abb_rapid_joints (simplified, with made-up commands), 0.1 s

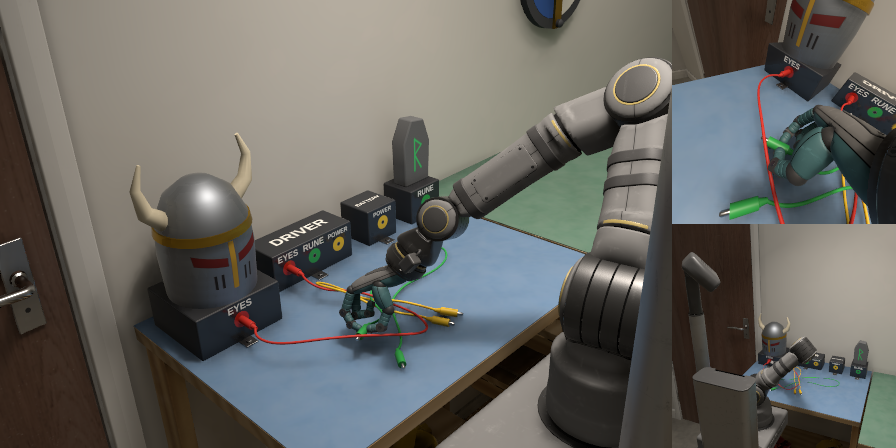R joints 79 44 75 133 -31 14 5, 412 64 30, -19 38 -90, 96 27 -8, 2, tips 15 28 90, 16 47 92, 5 36 54. Torso joints 540. Base. Camera -240 670 655, 68 -59 -44, -68 -73 -7
MoveAbsJ [79.0,44.2,75.2,133.3,-30.9,14.4,5.3], v10, fine, tool0;
g_MoveTo 1.7;
Set_thumb [14.9,27.6,90.1];
Set_index [16.2,47.5,92.3];
Set_middle [5.2,36.4,54.4];
Set_torso [540.0];
Set_base [0.0,0.0,0.0];

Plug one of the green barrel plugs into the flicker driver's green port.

MoveAbsJ [75.3,28.3,73.1,134.4,-21.1,9.9,21.3], v800, fine, tool0;
g_MoveTo 0.0;
Set_thumb [16.0,38.1,84.3];
Set_index [17.7,35.9,85.0];
Set_middle [5.2,37.4,52.7];
